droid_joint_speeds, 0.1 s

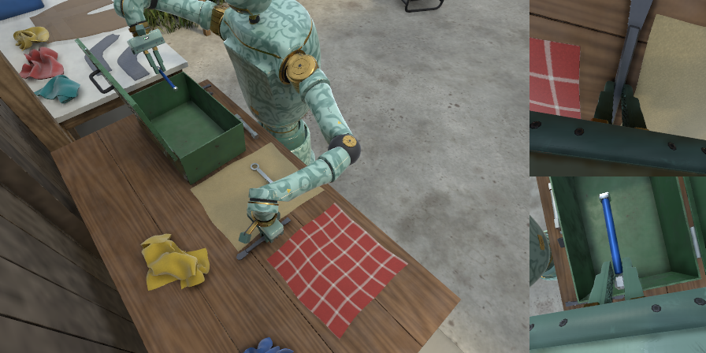R joints 127 55 -86 114 -86 95 -56, 463 -153 235, 0 47 -88, 100 -1 0, 15. L joints 77 72 -58 83 119 -115 46, 518 520 20, -1 0 -100, 0 -100 0, 12. Torso joints 187. Base. Camera 753 833 863, -36 -47 -81, -78 63 -2

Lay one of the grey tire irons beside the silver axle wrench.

[0.00, -0.01, 0.00, -0.01, 0.00, 0.00, 0.00, 1.00, 0.28, 0.04, -0.06, 0.11, 0.21, -0.36, 0.73, 1.00, 0.000, 0.000, 0.000, 0.00]
